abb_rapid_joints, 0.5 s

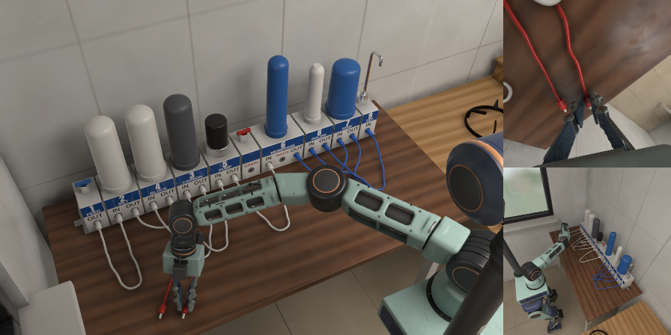R joints -28 87 73 52 -60 73 -75, 366 572 36, -26 16 -95, -52 -85 0, 15. Torso joints 405. Base. Camera -321 665 1298, 62 -26 -74, -40 -92 -1
MoveAbsJ [-27.8,87.3,72.7,51.9,-59.5,72.8,-75.3], vmax, fine, tool0;
g_MoveTo 14.6;
Set_torso [405.4];
Set_base [0.0,0.0,0.0];

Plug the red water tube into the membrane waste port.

MoveAbsJ [-10.0,76.9,76.8,72.6,-57.9,72.2,-60.2], vmax, fine, tool0;
g_MoveTo 0.0;
Set_torso [406.4];
Set_base [0.2,-0.1,0.0];
